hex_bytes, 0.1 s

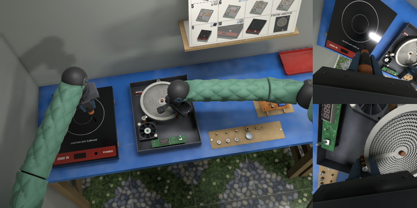R 33 1344 646, 0 100 0, -69 0 72, 25. L -323 1169 602, 0 100 0, 92 0 40, 29. Base. Camera 1415, -4 89 46, 100 5 0

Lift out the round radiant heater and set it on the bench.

7EC7F879A800800800FFF800800800800800800FFF800800800
